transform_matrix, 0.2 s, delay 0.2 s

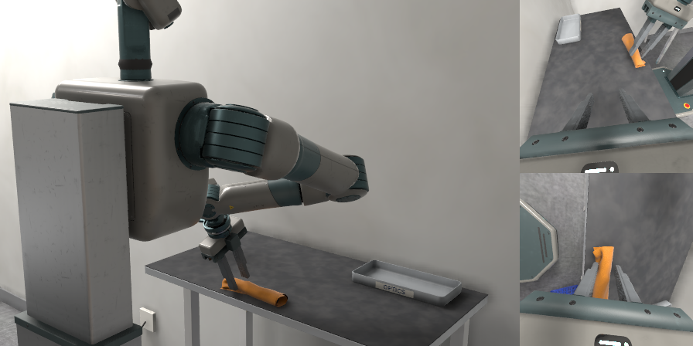R 425 45 32, 41 -3 -91, 91 -7 41, 40. L 578 232 98, -5 -71 -71, -100 7 0, 60. Base. Camera -787 -949 677, 78 59 -22, 61 -80 0
right matrix: 0.073 0.911 0.406 0.425 0.997 -0.068 -0.028 0.045 0.002 0.407 -0.913 0.032; gripper: 0.040
left matrix: -0.052 -0.997 -0.052 0.578 -0.704 0.074 -0.706 0.232 0.708 0.000 -0.706 0.098; gripper: 0.060
base: 0.000 0.000 0.000

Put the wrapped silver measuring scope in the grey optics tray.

right matrix: 0.073 0.925 0.373 0.423 0.997 -0.069 -0.024 0.046 0.003 0.374 -0.927 0.039
left matrix: -0.051 -0.997 -0.053 0.578 -0.704 0.074 -0.707 0.232 0.709 0.001 -0.706 0.098
